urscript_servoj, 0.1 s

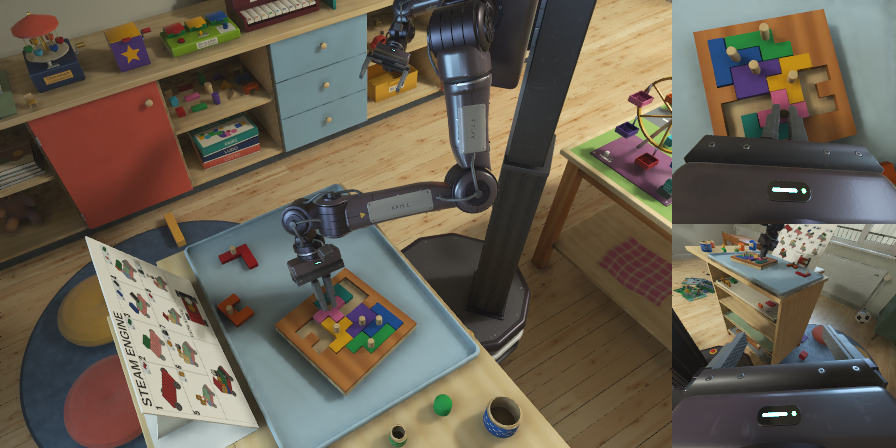R joints -1 51 -17 82 -75 36 158, 361 -206 127, 4 95 -30, 97 3 23, 110. L joints -20 21 31 95 -18 -99 -52, 231 566 57, -40 36 -84, 67 74 0, 12. Torso joints 827. Base. Camera -67 1155 1036, 28 -62 -74, -93 -36 -5
servoj([-0.0113, 0.8892, -0.2951, 1.4310, -1.3119, 0.6298, 2.7644]) # right
rq_move(0) # right
servoj([-0.3541, 0.3635, 0.5409, 1.6506, -0.3181, -1.7211, -0.9061]) # left
rq_move(228) # left
set_torso([0.827])
set_base([0.000, 0.000, 0.0000])

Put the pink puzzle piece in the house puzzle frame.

servoj([-0.3547, 0.3658, 0.5337, 1.6421, -0.3161, -1.7126, -0.9006]) # left
rq_move(240) # left
set_base([0.000, 0.000, 0.0002])
